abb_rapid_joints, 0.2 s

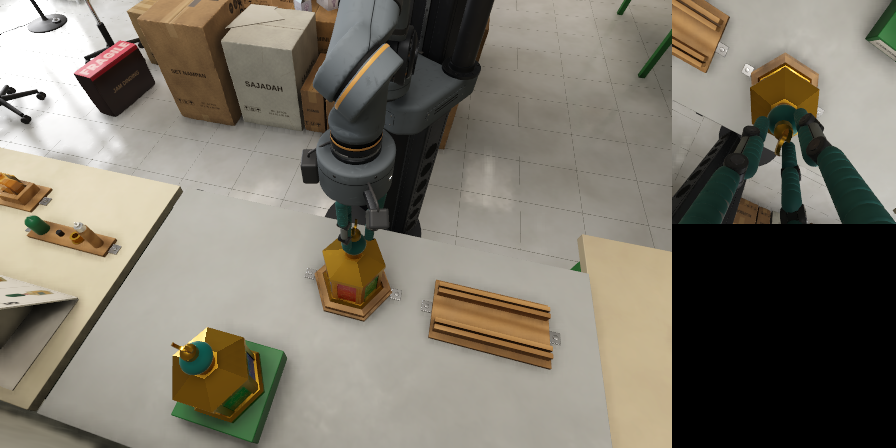R joints -50 16 18 103 -18 70 90, 442 313 212, -1 1 -100, 97 26 0, 34. Torso joints 777. Base. Camera 681 537 718, -37 -42 -83, -73 69 -2
MoveAbsJ [-49.8,15.8,18.0,102.7,-18.5,69.7,89.6], vmax, fine, tool0;
g_MoveTo 34.4;
Set_torso [776.6];
Set_base [0.0,0.0,0.0];

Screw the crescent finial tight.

MoveAbsJ [-45.7,9.9,17.8,103.1,-18.6,69.8,64.9], vmax, fine, tool0;
